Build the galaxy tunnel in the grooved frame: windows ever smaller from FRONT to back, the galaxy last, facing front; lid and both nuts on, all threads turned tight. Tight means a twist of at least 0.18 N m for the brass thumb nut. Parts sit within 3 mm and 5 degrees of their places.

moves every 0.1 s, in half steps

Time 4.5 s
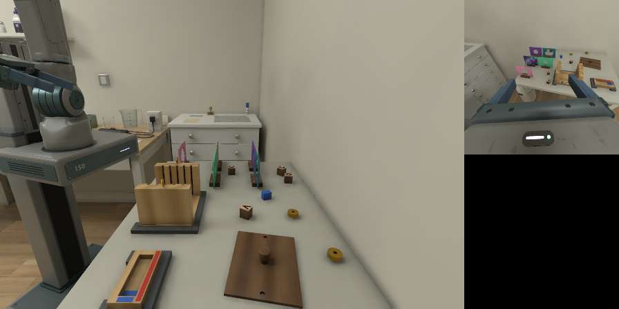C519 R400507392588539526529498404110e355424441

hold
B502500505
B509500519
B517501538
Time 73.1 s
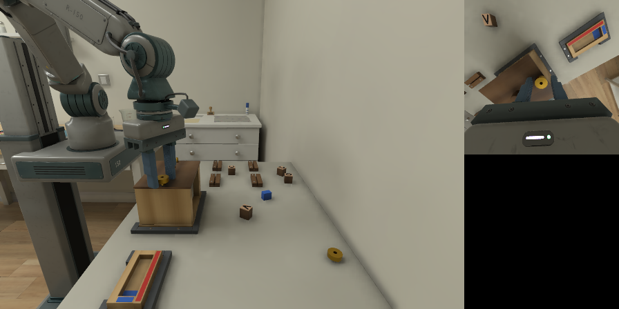C519 R466553355501600501453501412037e391453379

R498500500500496502462
R500500500
hold
R500500500500500500500
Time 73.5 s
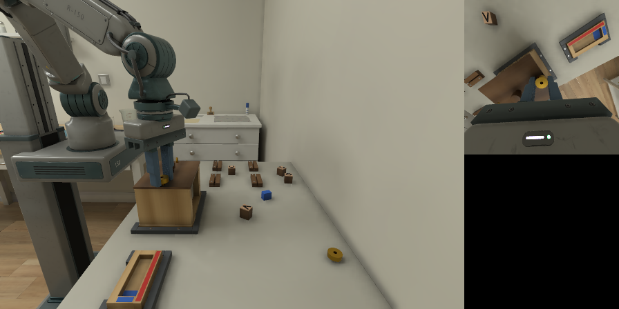C519 R466553355500600501454501411024e391453379

hold
hold
hold
R500502500500548500500
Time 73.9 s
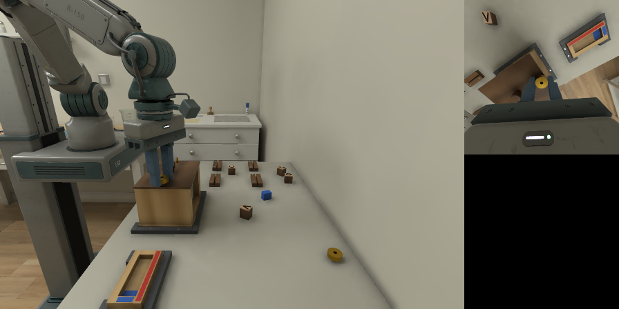C519 R466553355500600501450501413024e391453379

R500502500500594500500
R500502500500612500500
R500502500500614500500
R500502500500612502500
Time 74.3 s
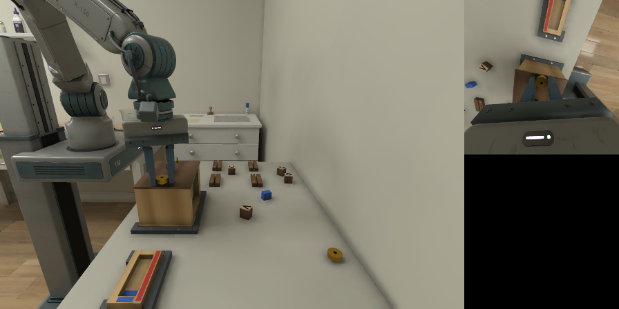C519 R466553355500600501402500479024e396449386

R500502502500612502500e523488524
R500502502500614500500
R500502502500614500500
R500502502500612500500
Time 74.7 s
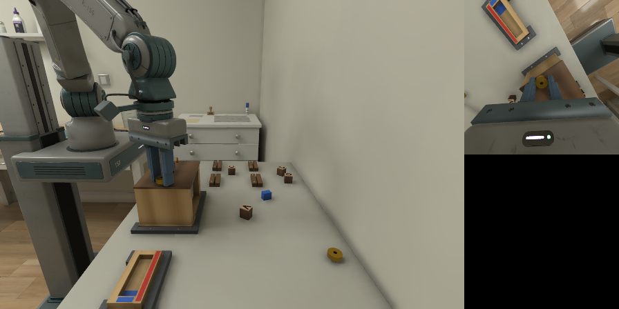C519 R466553355500600501420500560024e401446391

R500502502502612500500
R500504502502614500500
R501504502500614502500
R501504502501612502500
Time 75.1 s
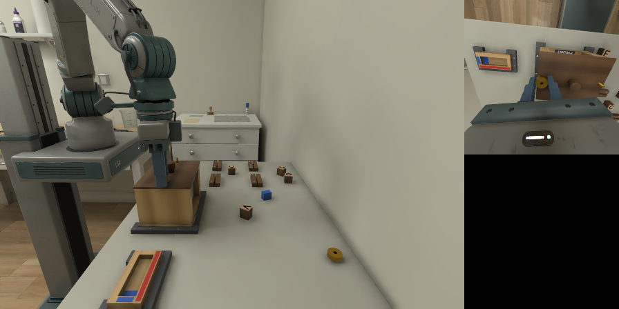C519 R466553355500600501492499600024e407444397

R501504502502612500500
R501504502500612500500
R501504504502612500500
R501504504502614500500e518500517
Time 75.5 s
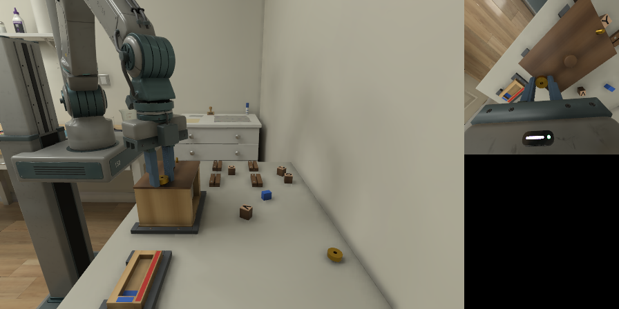C519 R466553355500600501570499572024e412443403

R501504504501614502500
R501504504502612500500
R501504504500612500500
R501504504500612502500
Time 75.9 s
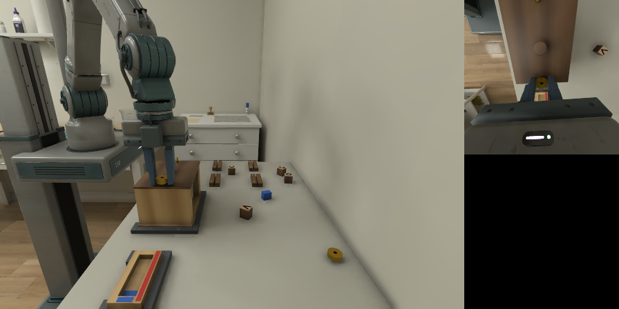C519 R466553355500600500600500495024e416442407

R501504504502612500500
R501504504502614500500
R501504504501614502500
R501504504501612502500
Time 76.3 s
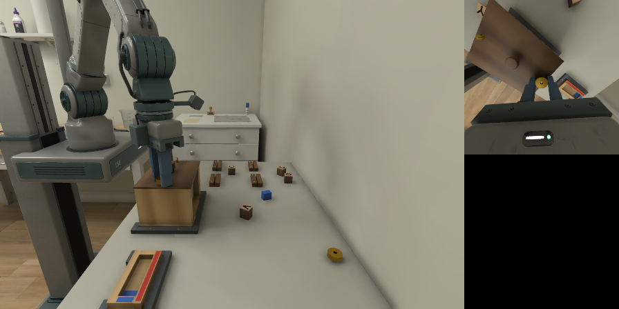C519 R466553355500600500562500421024e422443412

R501506504501612502500e523506516
R501506504501612502500
R501506504502614500500
R501506504501614502500
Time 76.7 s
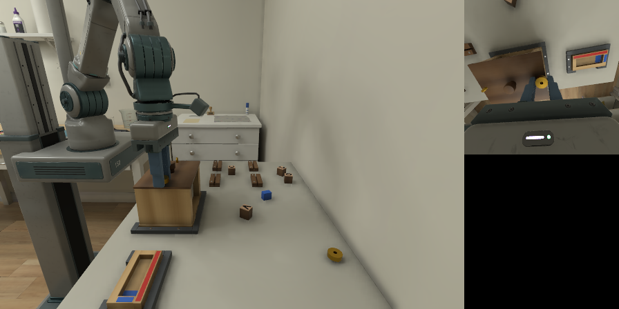C519 R466553355500600500481500402024e426444416

R501506504501612502500
R501506504501612502500
R501506504501606502500e538518528
R501506504502566500500
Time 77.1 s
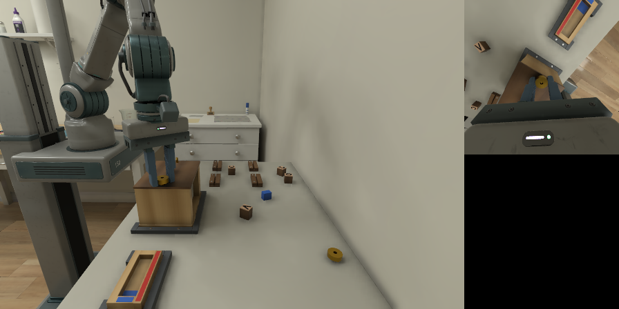C519 R466553355500600500421500439024e433447422

hold
hold
hold
hold
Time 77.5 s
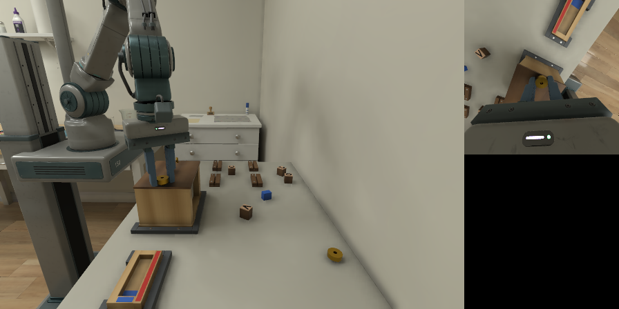C519 R466553355500600500415500447024e434447423

R501506504502500500513
hold
R501504502500498500500
hold
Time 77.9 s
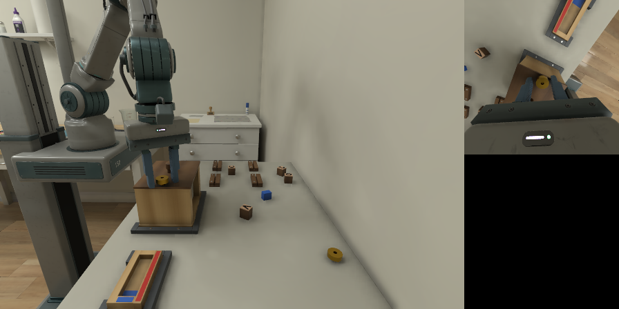C519 R466553355500600501415500447037e434448423

R498500500500474500500e509506506
R499498498500428500500
R500498498500396500500
R499496498500386498500
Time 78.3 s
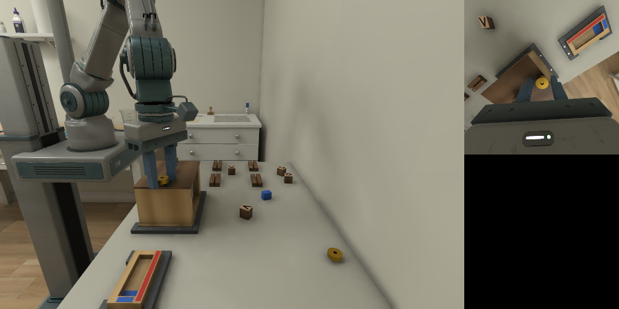C519 R466553355499600501457500410037e433447422

R500498498500384498500
R500500500500384500500
R500500500500384500500
R502500500500384498500
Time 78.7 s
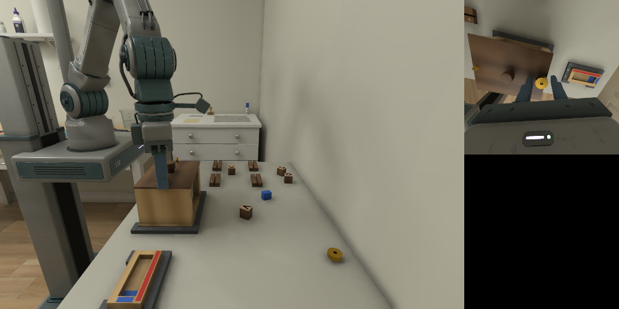C519 R466553355499600500541501409037e427445417

R501500502500384498500
R500498502500384500500
R500498500500386500500
R500500500500386498500
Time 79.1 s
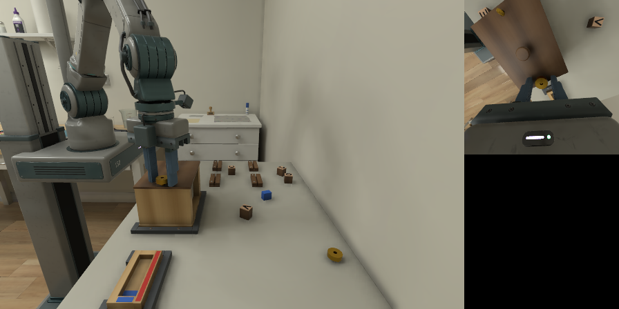C519 R466553355500600500596500473037e422443412

R500500500500384498500
R500500500500384500500
R500500500500386500500
R500500500500386500500
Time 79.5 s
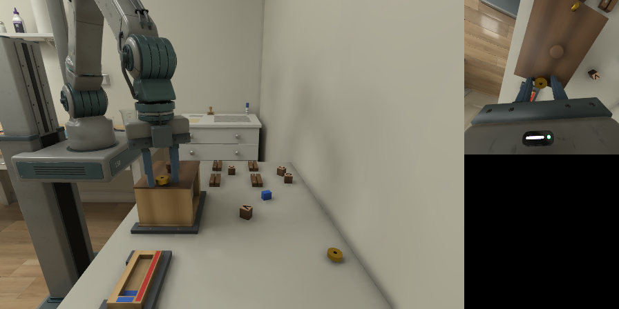C519 R466553355500600501588500547037e417443408

R498500500500384500500
R500500500500384500500
R500500500500386500500e474502473
R500500500500386500500
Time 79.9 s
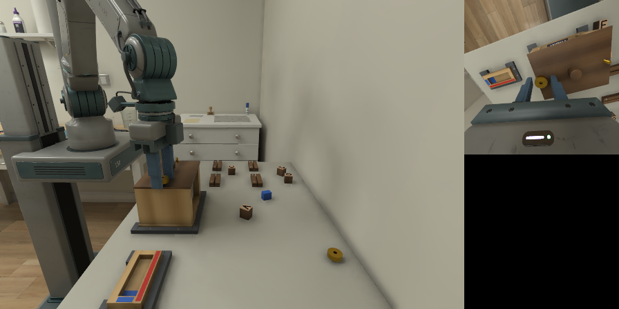C519 R466553355500600501511499599037e412443403

R498500500500384500500
R500500500500384500500
R500500500500384500500
R500500500500386498500
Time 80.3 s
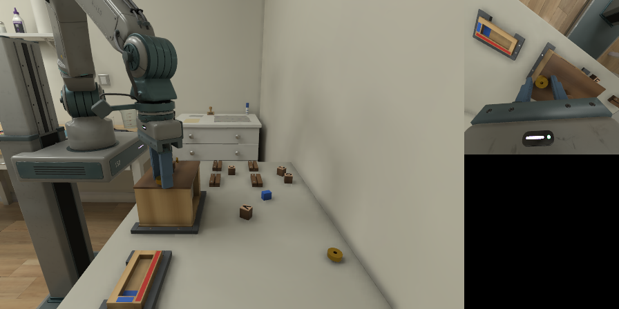C519 R466553355500600501439499579037e407444398

R500500500502386500500
R498500500500384500500
R500500500500384500500
R500500500500386500500e471514468
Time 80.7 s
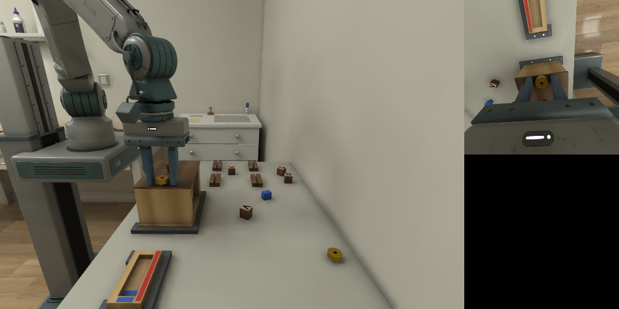C519 R466553355499600501400499494037e402446392

R500500500500386500500
R498500500500386498500e466520463
R500500500500402498500
R500500500500432500500
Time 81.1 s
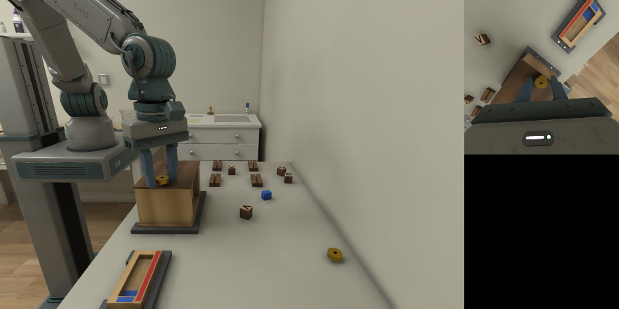C519 R466553355500600501433501426037e396449385

R502500500500462500500
R500500500500484500500
R498500500500496500463
hold
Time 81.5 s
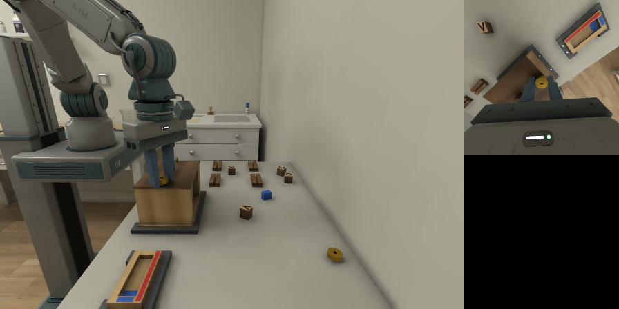C519 R466553355500600501442501418024e395450384

R500500500
hold
R500500500500526500500
R500500500500570500500
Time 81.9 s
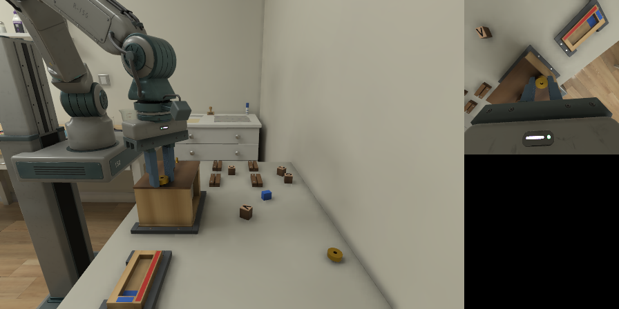C519 R466553355500600501431501428024e395450384

R500500500500602500500
R500500500500610500500
R500500502500610500500
R500500502500612500500
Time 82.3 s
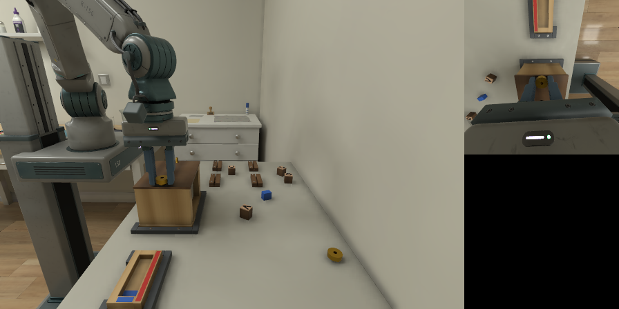C519 R466553355500600501400500502024e400446390

R501500502502612500500
R501500502502610500500
R501500502500610500500
R501500502500612502500
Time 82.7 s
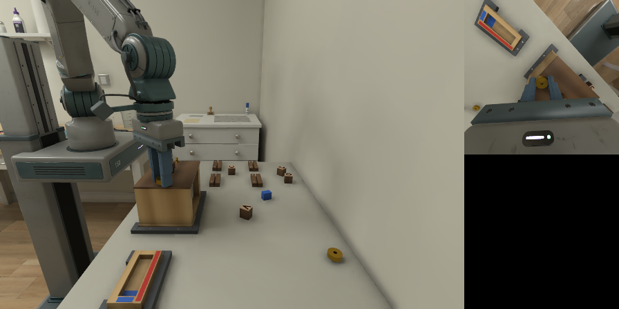C519 R466553355500600501435499576024e406444396

R501500502501612502500e518496517
R500500500500610500500
R500500500500610500500
R500500500502612500500
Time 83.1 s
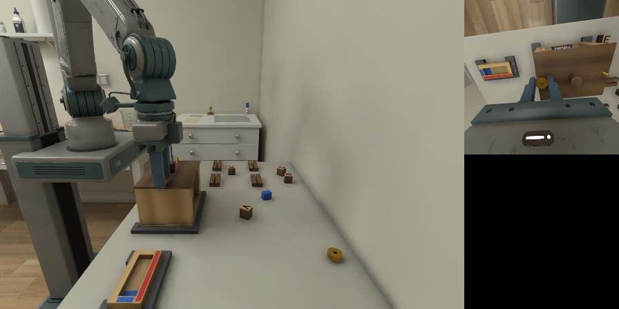C519 R466553355500600501513499599024e410443401

R502500500500612500500
R502500500500610500500
R502500500502610500500
R502500500502610500500
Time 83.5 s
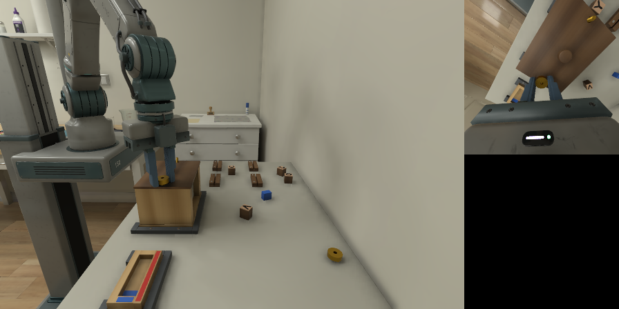C519 R466553355500600501576499565024e415443406

R502500500500612502500
R500502500500612502500
R500502500500610500500
R500502500500610500500
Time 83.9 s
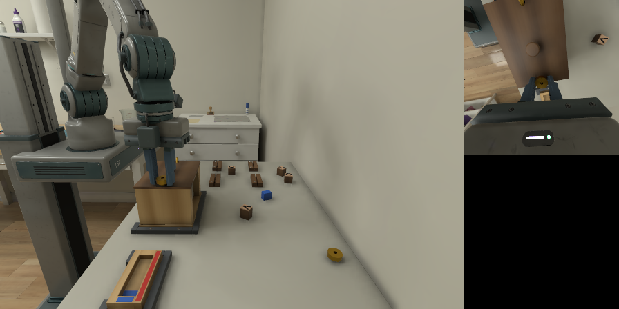C519 R466553355500600501597500477024e420443410

R500502500500612502500
R500502500500612502500
R500502500501610502500e521506516
R500502500501610502500
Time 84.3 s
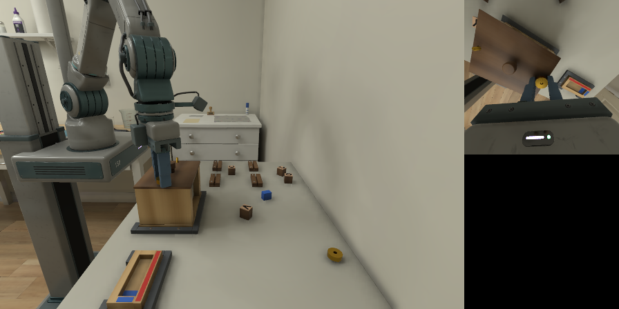C519 R466553355500600501548501413024e425444415

R500502500501612502500
R500502500500612502500
R500502500500612500500
R500502500500610500500
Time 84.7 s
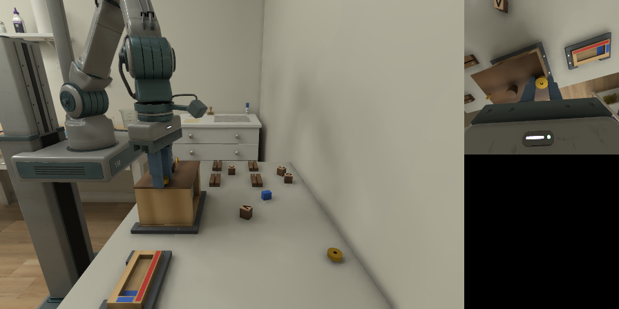C519 R466553355500600501467501406024e431446420

R500502500500610502500
R500502500501612502500
R500502500500586502500
R500502500500542502500
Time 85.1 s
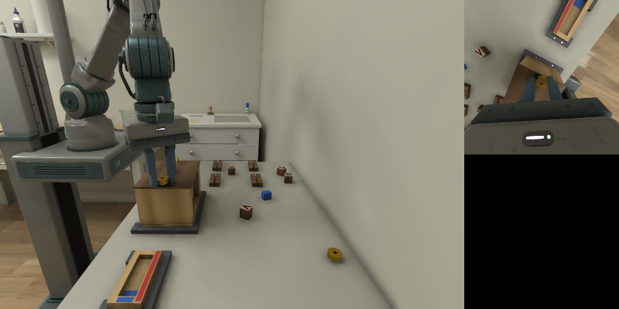C519 R466553355500600501416500446024e436449424

hold
hold
R500502500500498500513
hold
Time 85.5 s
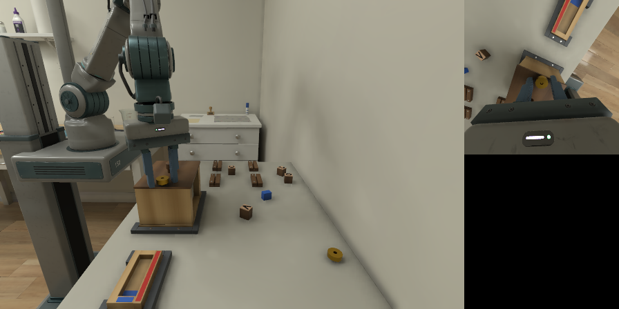C519 R466553355500600501414500450037e437449425

hold
hold
R500500500500492500500
R500500500500452500500
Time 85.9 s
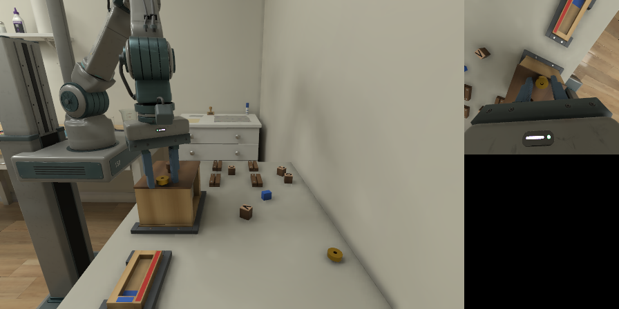C519 R466553355500600501417500444037e437449424

R500498500500408500500
R500498500500388498500
R500500500500386498500
R500500500500386498500
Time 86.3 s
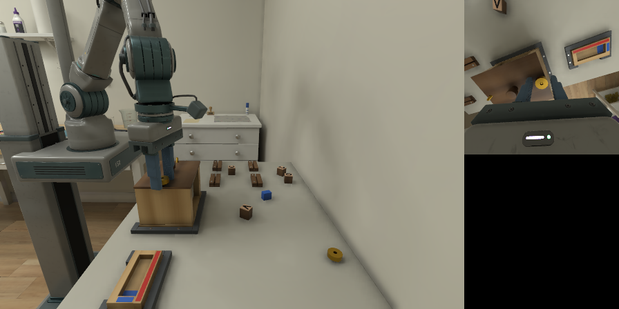C519 R466553355500600501485501401037e431446420

R500500500500384500500
R500498500500384500500
R500498500500384498500
R500500500500386498500
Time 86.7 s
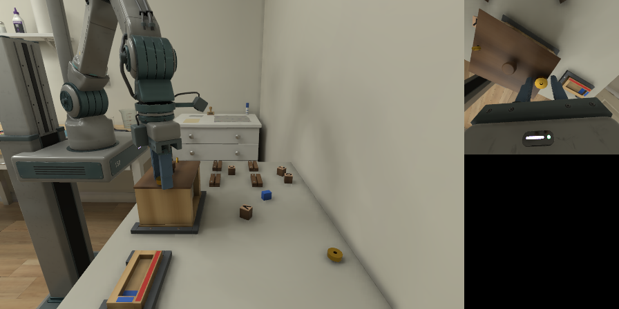C519 R466553355500600501566501425037e426444415

R500500500500386498500
R500500500500384498500
R500500500500384500500
R500500502500386500500
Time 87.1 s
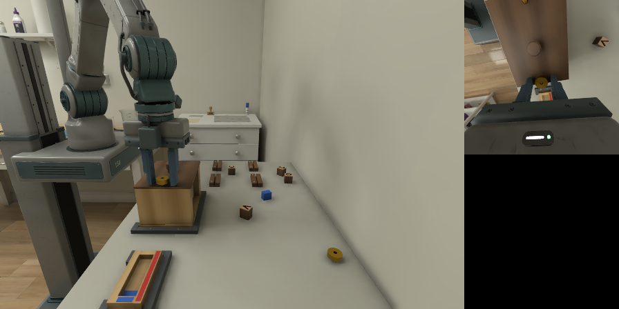C519 R466553355500600501600500492037e421443411

R500500502500386500500
R500500500500384498500
R500498500500384498500
R500498500500384500500e471500474
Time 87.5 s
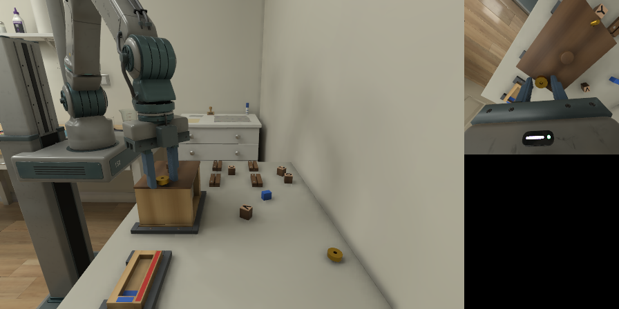C519 R466553355500600501563499578037e416443406

R498500500500386500500
R498500500500386500500
R500500500500384500500
R500500500500384500500
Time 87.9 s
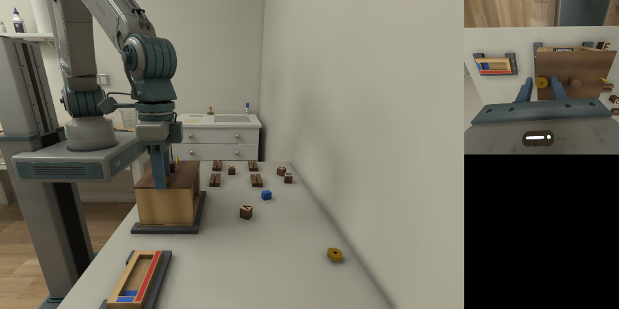C519 R466553355500600501481499598037e410443401

R500500500500386498500
R500500500500386498500
R500500500500384500500
R500500500500384500500
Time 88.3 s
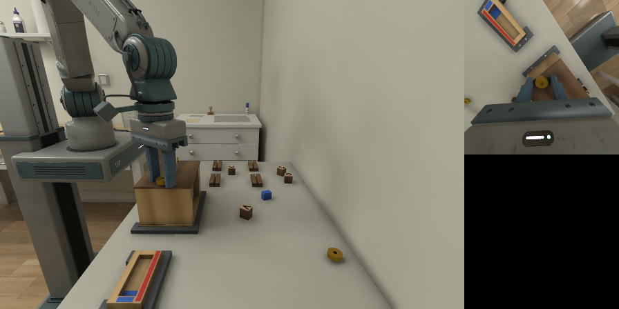C519 R466553355500600501413499549037e406444396

R500500500500386500500
R498500500500386500500e471512468
R500500500500384500500
R498500500500384500500
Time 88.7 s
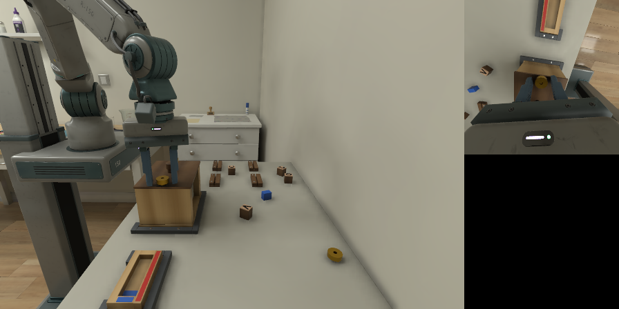C519 R466553355499600501406500465037e400447389

R500500500500390498500
R500500500500418498500
R500502500500448500500
R502500500500474500500
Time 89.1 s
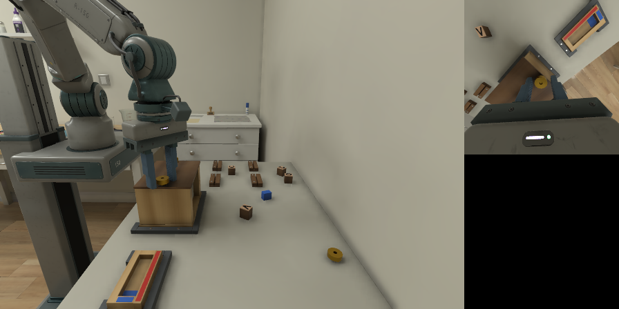C519 R466553355500600501438501421037e396449385

R502500500500492500463
hold
R498500500
hold
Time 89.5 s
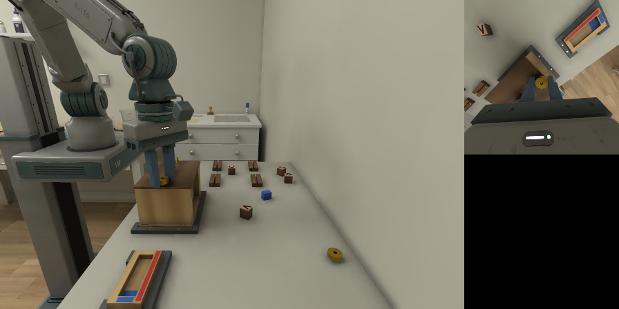C519 R466553355500600501439501420025e396449385

R498500500500508500500
R500500500500548500500
R500500500500590500500
R500500502500608500500
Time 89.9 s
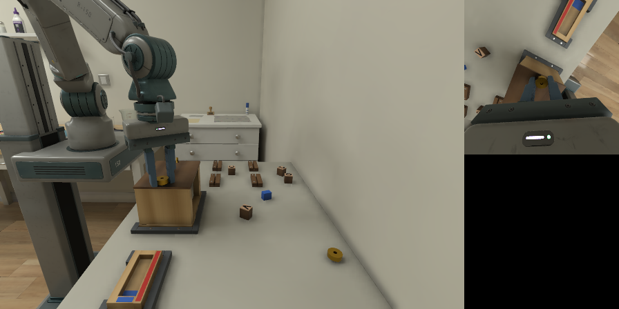C519 R466553355500600501411501455025e398448387

R500500502500610500500
R500500502500610500500
R500500502502612500500
R501500502502612500500
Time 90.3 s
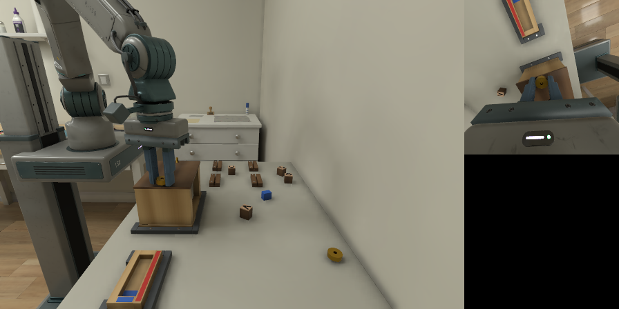C519 R466553355500600501407500536025e403445393

R501500502500612502500
R501500502500610502500
R501500502502610500500
R501500502502612500500
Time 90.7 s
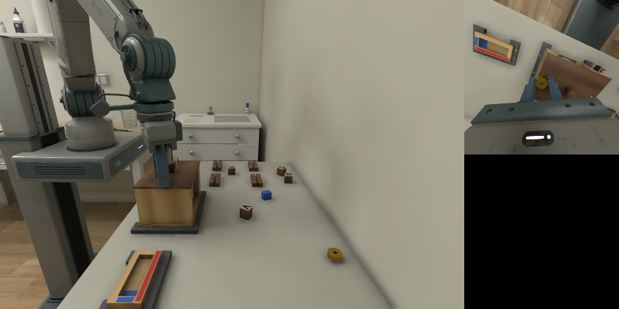C519 R466553355500600501464499593025e409443399

R502500500502612500500e518498517
R502500500502610500500
R502502500502610500500
R502502500502612500500
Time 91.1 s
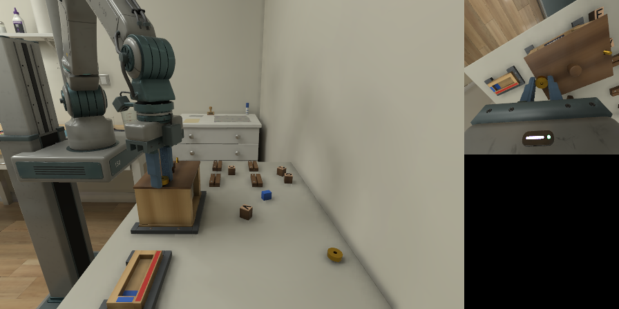C519 R466553355500600501546499589025e413443403

R502502500500612502500
R502502500500612502500
R502502500500612500500
R502502500500610500500
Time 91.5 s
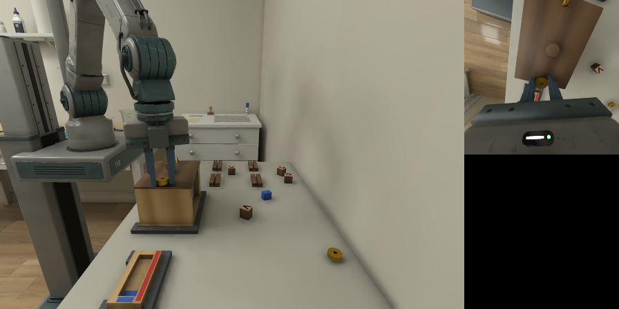C519 R466553355500600501597500525025e418443408

R502502500502610500500
R502502500502612500500
R502502500500612502500
R502502500500612502500e520506518
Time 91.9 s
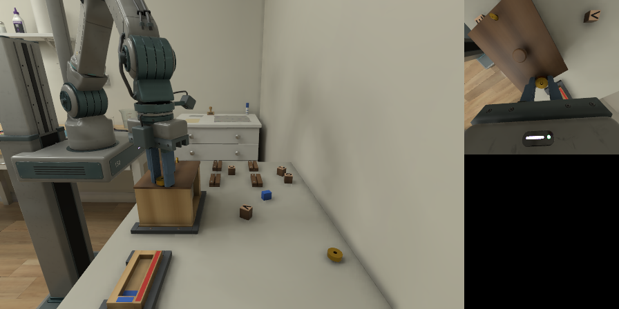C519 R466553355500600500583500445025e423443413

R500502500500612502500
R500502500501610502500
R500502500501610502500
R500502500501612502500
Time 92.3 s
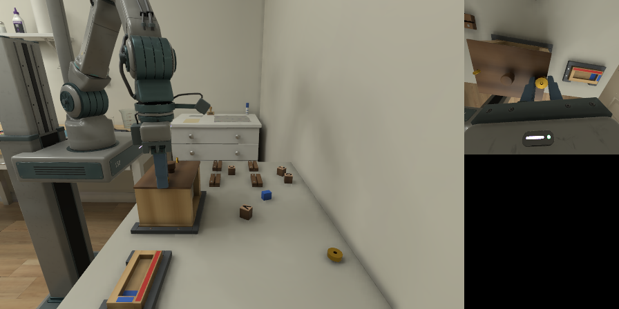C519 R466553355500600501525501403025e428445417

R500502500500612502500
R500502502500612502500
R500502502500612500500
R500502502500610502500
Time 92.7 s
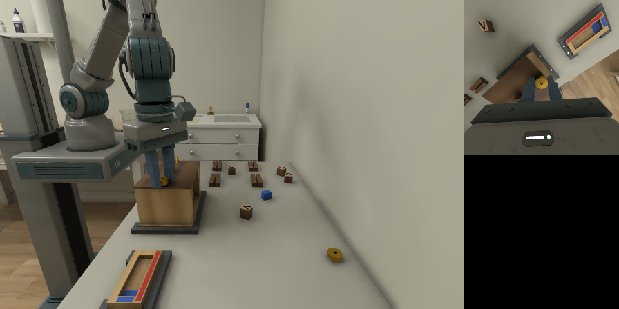C519 R466553355500600501436500423025e434448423

R500502502501602502500e538524528
R500502502500566502500
hold
hold
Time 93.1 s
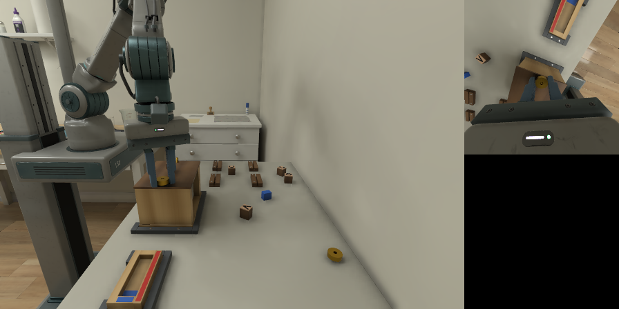C519 R466553355500600500411500454025e439451427

hold
R500502502502500500512
hold
hold
hold
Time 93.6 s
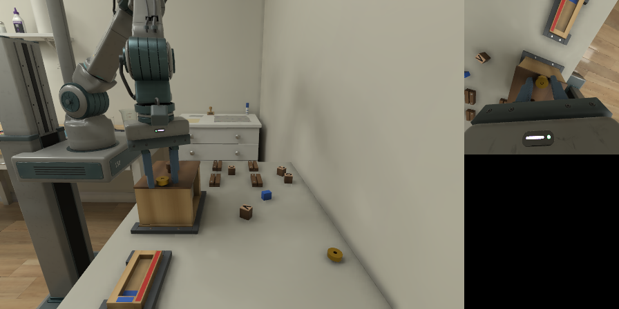C519 R466553355500600501411500454037e439451426

R500500498500472500500
R500500498498426500500
R499498498499394498500
R498498500500384498500
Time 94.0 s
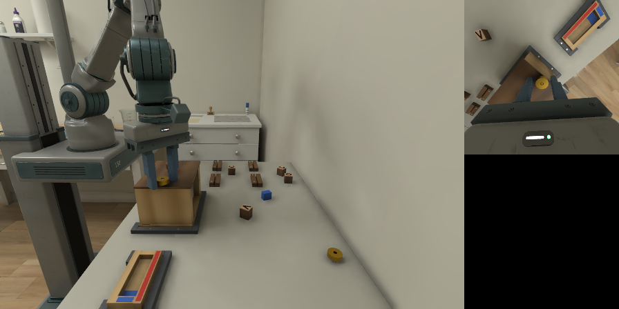C519 R466553355500600500442500419037e436449424

R500498498500384498500
R502500500500384500500
R500500500500382500500
R500500500500382498500
